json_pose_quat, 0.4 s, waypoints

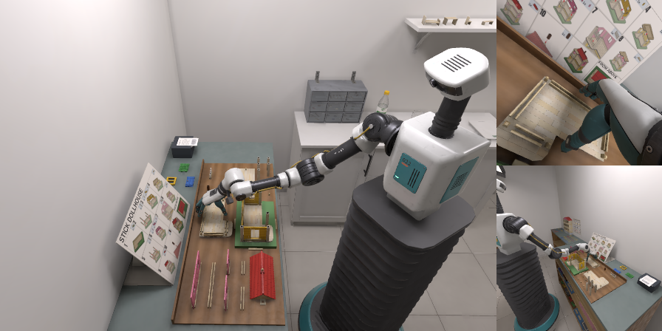R 533 -519 56, 0 0 -100, 88 -48 0, 96, tips 15 -12 123, 21 105 124, 4 106 126, -13 107 122, -28 104 102. Base. Camera 867 393 1119, -38 -67 -63, -87 49 0
{"arm": {"position": [0.533, -0.519, 0.056], "rotation": [0.001, 0.860, 0.510, 0.001], "gripper": 0.096, "thumb": [0.015, -0.012, 0.123], "index": [0.021, 0.105, 0.124], "middle": [0.004, 0.106, 0.126], "ring": [-0.013, 0.107, 0.122], "little": [-0.028, 0.104, 0.102]}, "base": [0.000, 0.000, 0.000]}

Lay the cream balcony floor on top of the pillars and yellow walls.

{"arm": {"position": [0.533, -0.519, 0.024], "rotation": [0.004, 0.862, 0.506, 0.002], "thumb": [0.016, -0.012, 0.124], "index": [0.021, 0.106, 0.124], "middle": [0.004, 0.107, 0.125], "ring": [-0.013, 0.106, 0.122], "little": [-0.028, 0.104, 0.103]}}
